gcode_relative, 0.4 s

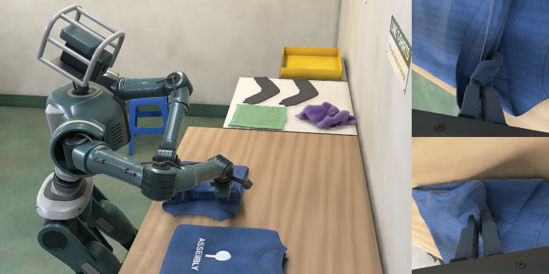R 490 -80 860, 12 56 -82, -18 -80 -57, 7. L 315 -41 858, 10 50 -86, -18 -84 -51, 5. Base. Camera 402 -1559 1836, 1 89 -46, 100 -3 -2

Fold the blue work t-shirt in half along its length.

T1 G91 G1 X0.2 Y0.1 Z-0.4 A0.3 B0.0 C0.3 S6.6
T2 G91 G1 X-0.1 Y-0.2 Z-0.4 A0.0 B0.0 C0.0 S0.0
